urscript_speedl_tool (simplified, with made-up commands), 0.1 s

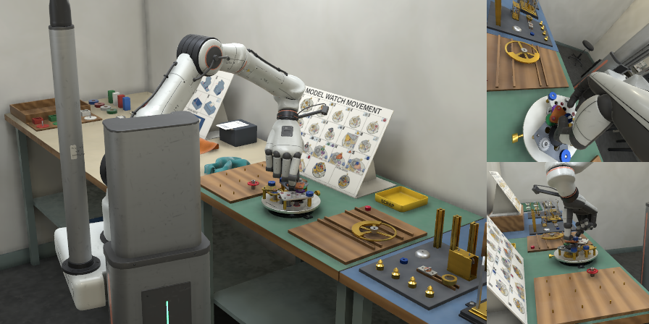R 146 789 2004, 1 100 1, -12 1 -99, 15, tips 30 39 156, 25 89 156, 9 62 105, -14 57 94, -30 55 85. Base. Camera 872, 0 34 94, 100 0 0

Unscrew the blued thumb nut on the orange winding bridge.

speedl(in_tool([-0.034, -0.027, -0.002, 0.00, 0.00, 0.00]), a=5)
rq_move(235)
set_thumb([-0.010, 0.000, 0.006])
set_index([0.000, 0.000, 0.000])
set_middle([0.000, 0.000, 0.000])
set_ring([0.000, 0.000, 0.000])
set_little([0.000, 0.000, 0.000])
set_base([0.000, 0.000, 0.00])
